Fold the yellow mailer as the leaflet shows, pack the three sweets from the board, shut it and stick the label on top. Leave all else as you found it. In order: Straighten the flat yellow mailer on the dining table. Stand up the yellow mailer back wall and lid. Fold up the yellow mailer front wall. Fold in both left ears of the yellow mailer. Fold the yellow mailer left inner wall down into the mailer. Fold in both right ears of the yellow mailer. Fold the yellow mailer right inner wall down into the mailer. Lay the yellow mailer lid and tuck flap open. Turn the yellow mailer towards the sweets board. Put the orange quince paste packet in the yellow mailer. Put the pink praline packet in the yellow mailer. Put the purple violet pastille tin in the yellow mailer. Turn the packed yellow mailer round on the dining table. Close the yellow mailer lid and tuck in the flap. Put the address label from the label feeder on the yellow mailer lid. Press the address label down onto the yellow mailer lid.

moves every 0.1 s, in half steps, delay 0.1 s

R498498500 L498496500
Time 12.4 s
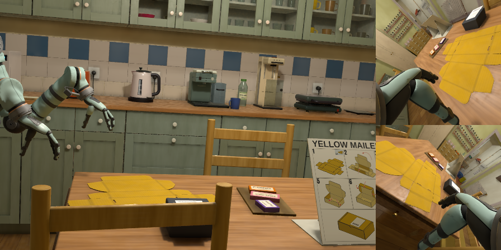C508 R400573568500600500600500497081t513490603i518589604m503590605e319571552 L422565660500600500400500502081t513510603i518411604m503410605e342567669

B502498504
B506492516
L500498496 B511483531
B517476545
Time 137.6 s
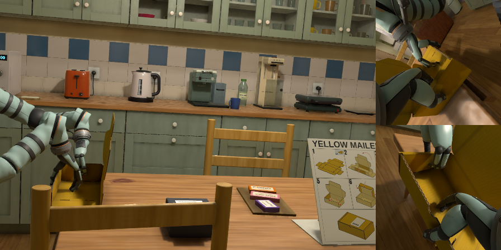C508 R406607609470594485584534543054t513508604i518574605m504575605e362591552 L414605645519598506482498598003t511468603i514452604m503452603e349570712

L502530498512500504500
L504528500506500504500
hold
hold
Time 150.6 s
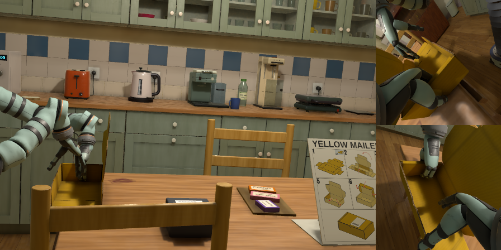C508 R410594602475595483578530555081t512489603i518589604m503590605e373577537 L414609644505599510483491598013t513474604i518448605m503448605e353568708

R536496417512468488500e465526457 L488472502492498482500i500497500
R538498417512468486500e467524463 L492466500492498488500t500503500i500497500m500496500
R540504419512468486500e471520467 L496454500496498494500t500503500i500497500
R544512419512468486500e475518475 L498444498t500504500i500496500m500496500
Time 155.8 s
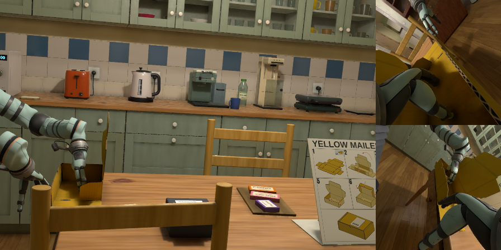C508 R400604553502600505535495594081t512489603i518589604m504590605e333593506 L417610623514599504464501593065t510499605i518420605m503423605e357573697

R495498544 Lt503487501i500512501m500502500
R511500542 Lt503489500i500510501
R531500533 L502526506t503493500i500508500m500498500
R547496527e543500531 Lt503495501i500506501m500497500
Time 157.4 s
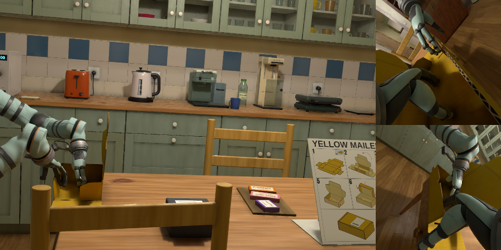C508 R404604587502600505535495594081t512489603i516589604m503590605e347597525 L417610623514599504464502593064t510499604i518422605m503423605e357573697

R529480477492496492500t500506502i502496502m500497500
R543466461486494486500t500515503i501489503m500493500e530474487
R537468459487494482500t500502501i500498501m500497500
R519476463489492480500t500499500i500500499m500499500
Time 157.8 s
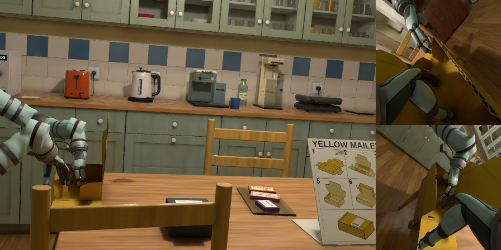C508 R409600582508600500532498595078t512495605i518584606m503587606e351593523 L417610623514599504464502593064t510499604i518421605m503423605e357573697

R501480460491492476500t500498500i500503500
R491484460493490472500t500498499i500502499
R489486460493490470500t500502500i500499500
R489486460491490470500t500510502i500492501m500497500e458518487
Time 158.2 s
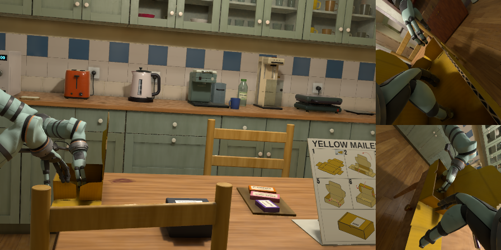C508 R411595572527596494526499597078t512495605i518584605m503586606e347593518 L417610623514599504464502593064t510499604i518421605m503423605e357573697

R489488462491490472500t500502500i500497500m500498500
R491490468493492476500t500501500i500498500m500496500
R496492482t500497498m500496499
R500498496498500498500t501503501i500496501m500498500
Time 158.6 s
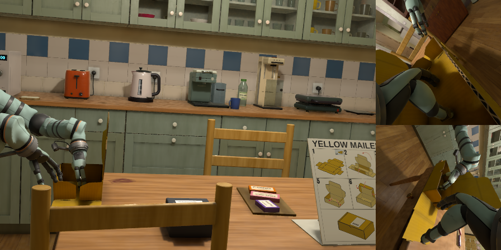C508 R409592563548587491518500598070t512499606i518580606m503583606e338596514 L417610623514599504464502593064t510499604i518421605m503423605e357573697

Rt500497499i500501500
Rt500503500i500499500m500498500
Rt500514500i500492500m500494500
Rt501527499i500483500m500490499
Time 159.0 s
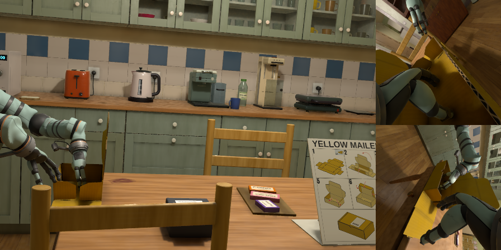C508 R409592563549587491518500598069t513499605i518579606m503581605e337596514 L417610623514599504464502593064t510499604i518421605m503423605e357573697

R504500504t500496499i500503499m500501500
Ri500509499
R504500504
hold
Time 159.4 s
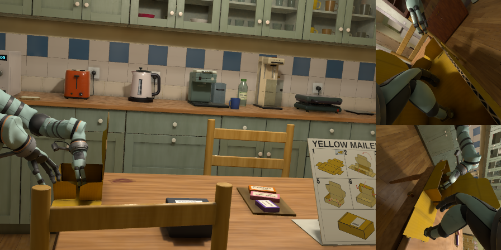C508 R409592563549587491518500598058t513506605i518576606m503578605e338596514 L417610623514599504464502593064t510499604i518421605m503423605e357573697

hold
hold
R500498500
R500498500500500498500
hold
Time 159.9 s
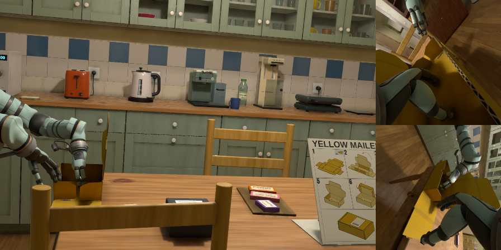C508 R409592563549587491518500598069t513499604i518580605m503580605e338596514 L417610623514599504464502593064t510499604i518421605m503423605e357573697

hold
R494516490498494486500i500499500 L502522506
R487534476499488472500t500506501i500496501m500498500
R483538470497488466500t500502500i500498500e403542529 L500520506
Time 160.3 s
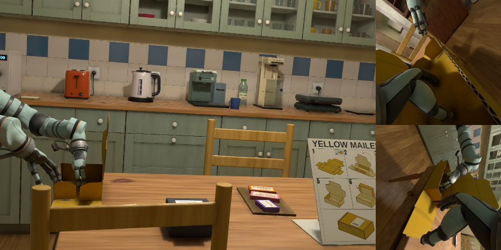C508 R409593562553584491516500599069t513499604i518580605m503580605e334599515 L417610623514599504464501593064t510499604i518421605m503423605e357573697

R483538470497488464500t500506500i500496500e403536535
R483538472497488466500t501515500i500490500m500495500e407526531
R485538472495488466500t500502500i500497500e415516528
R487540472495488466500t500505500i500496500e421510526
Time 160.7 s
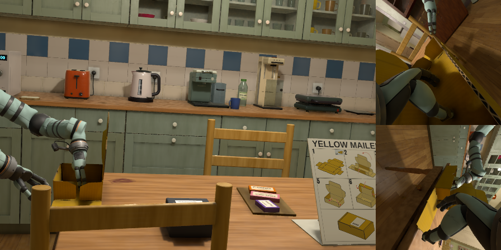C508 R406602555574567497506498600057t513506605i518574606m503577605e312606521 L417610623514599504464501593064t510499604i518421605m503423605e357573697

R487542474497490466500t500508499i500494500m500495500e431506528
R494552484497492466500t500499500i500500499m500499500e441504532
R504560496497496466500t500504500i500496500m500496500e455502525
R510554502499500472500t500495500i500503500m500499500e475502521
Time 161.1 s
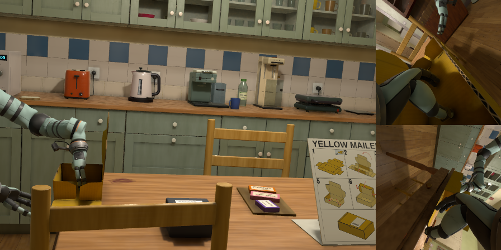C508 R404611550589545502498499600044t513513605i518568605m503572605e297608528 L417610623514599504464501593064t510499604i518421605m503423605e357573697

R516540506498500482500e496504510
R528520509498500490500e518500492
R538504509e534502489
R540496509
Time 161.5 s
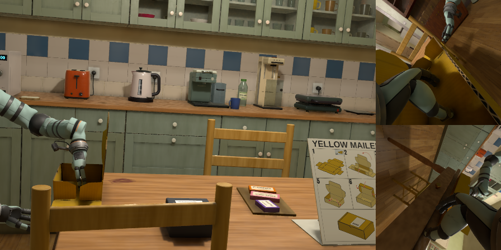C508 R408620551595531502498500600049t513509605i518570606m503571605e296608529 L417610623514599504464501593064t510499604i518421605m503423605e357573697

R538492507
R526478503
R514464498
R510448498
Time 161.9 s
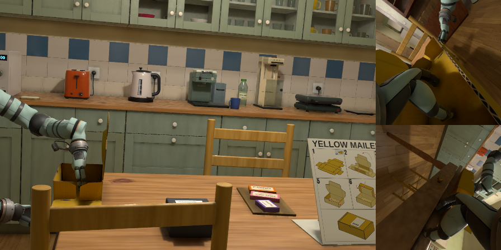C508 R415618552595531502498500600050t513508605i518571605m503571605e303608528 L417610623514599504464501593064t510499604i518421605m503423605e357573697

R510440502e520496485
R508438510500500504500e524496487
R506438518500500506500e528494487
R503440526500500510500e532494487
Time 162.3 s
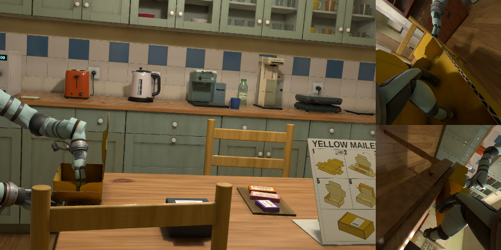C508 R417606552595532502498500600050t513508605i518571606m504571605e308607524 L417610623514599504464501593064t510499604i518421605m503423605e357573697

R501442532502500514500e540494487
R499448538502500518500e546492489
R499454544499500520500e554490491
R497458550499500520500e558488496
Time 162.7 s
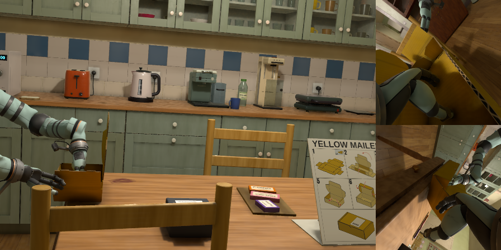C508 R417592560590543502498500600050t513508605i518571605m504570605e320605521 L417610623514599504464501593064t510499604i518421605m503423605e357573697

R494466556499500522500e560488502
R494474558499500524500e564486508
R494478560501500524500m499501500e566484512
R496488562501498528500e568482514
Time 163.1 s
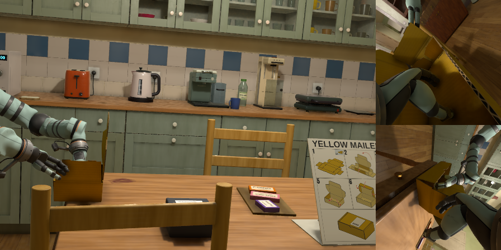C508 R416586570583556501498501600050t513508605i518571605m504570605e330603521 L417610623514599504464502593064t510499604i518421605m503423605e357573697

R496496562499498532500e570478518
R500506558499498536500
R505514554499498538500
R513520544499492536500m501500500
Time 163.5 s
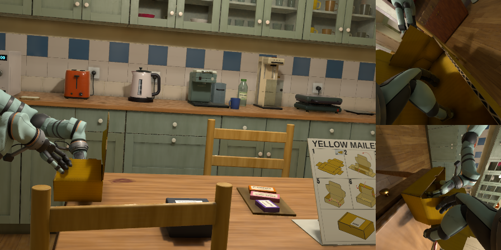C508 R414586583568574501497501600049t513508605i517569606m503571605e345598525 L417610623514599504464501593064t510499604i518421605m503423605e357573697

R519526535499488534500t500501500i500503500m501499500
R525532527497486534500i501505500e543474519
R527536521497486534500t500502500i501501500m500497500e541476523
R526534515497488530500t500503500i500497500m500499500e535478521
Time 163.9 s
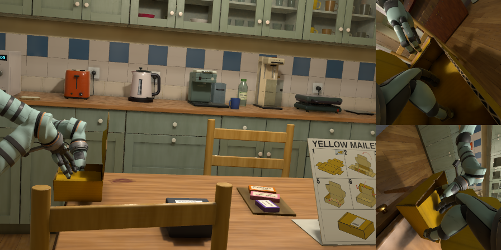C508 R418592591545589504489500599048t513509605i517567605m504571605e356592528 L417610623514599504464501593064t510499604i518421605m503423605e357573697

R522530509495492524500t500512499i500490499m500497499
R518524504496494518500t501522496i499484497m500493498
R516522500498494514500t501524494i500482496m500491498
R512522498498496512500t501520495m500492499
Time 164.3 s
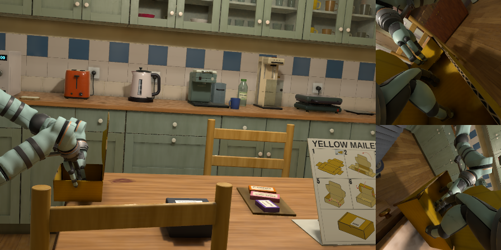C508 R422599593526596505482500598035t513517604i518563605m504567604e363587532 L417610623514599504464501593064t510499604i518421605m503423605e357573697

R508526498498500510500t501521494i500486497m500493499
R506536500498500506500t501520494i499488497m500494499
R504544504t501516496i499493499m500496500
R502536502t501512498m500499501
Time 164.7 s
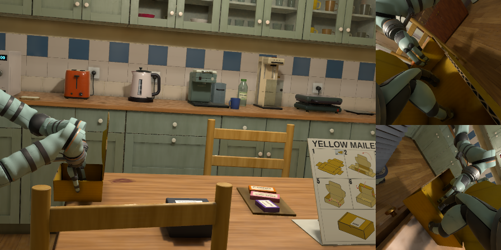C508 R423604592519598504481500598018t513524603i518552603m504557603e365586533 L417610623514599504464502593064t510499604i517421605m503423605e357573697

R504526498t502514497m500500501
R504520496t503519494i500488497m500498500
R504518494t503522492i500486496m500497499
R506518494t503525490i500484495m500496498
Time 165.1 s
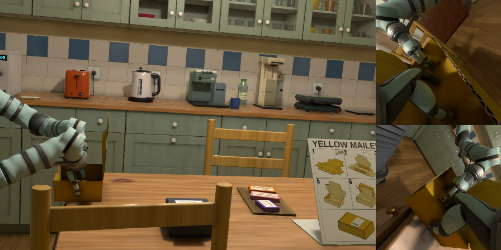C508 R423606592519598504480499598020t512523603i517554604m504556604e364587534 L417610623514599504464501593064t510498604i517421605m503423605e357573697

R506518492i500483494
R506518490
R506516490
R508516490
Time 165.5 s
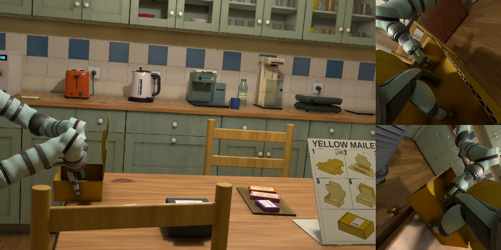C508 R423606591519598505480499598018t513526603i517555604m503556603e364587533 L417610623514599504464501593064t510498604i517420605m503423605e357573697

R508514492
R506508492500500500500
R506502490504502502500
R506500492504502500500
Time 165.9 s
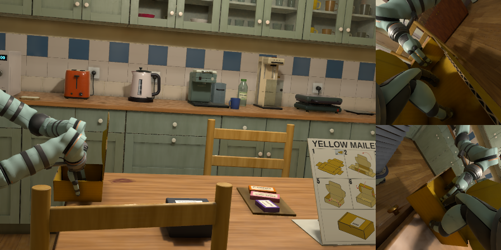C508 R424606591518598506480498598017t513527602i517557604m503557604e364586533 L417610623514599504464501593063t510498604i517420605m503423605e357573697

R506498494504500500500
R504498494
hold
hold
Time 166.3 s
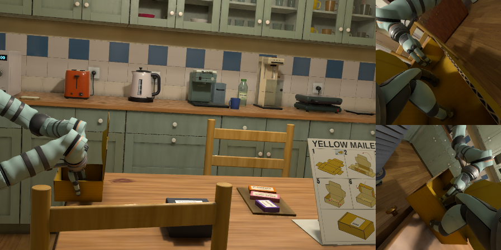C508 R424606591517598510480494598017t513528602i517557604m503558604e364587532 L417610623514599504464501593064t510498604i518420605m503423605e357573697

R502498494498502498500
hold
Ri500479493m500493498
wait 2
R502498496 L500522504
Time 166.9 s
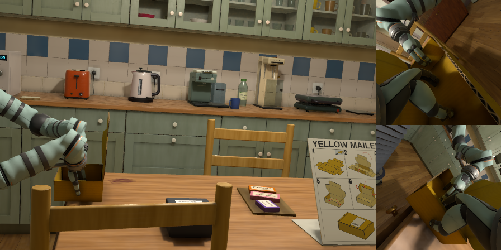C508 R424606591517598510481494598017t514528602i519557605m503558604e364587532 L417610623514599504464501593064t510498604i518420605m503423605e357573697

R502496496 L500524504
R502494496
R502492496
L500524506
R502490496
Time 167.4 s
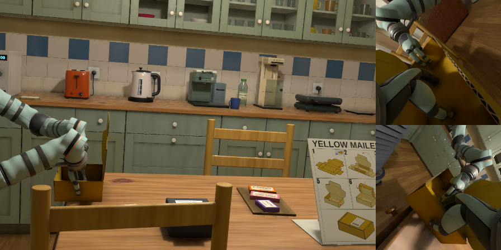C508 R424605591517598509481494598016t514528603i520557605m503557604e364586532 L418610623514599504464501593064t510498604i518421605m503423605e357573697

hold
hold
hold
hold
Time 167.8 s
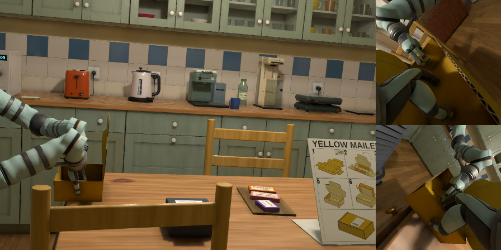C508 R424605591517598509481494598016t514528602i520557605m503557604e364586532 L418610623514599504464501593064t510498604i518421605m503423605e357573697

Rt502523490i497475491m501490497
hold
R500492498t502524489m501491497
R500492500498500498500
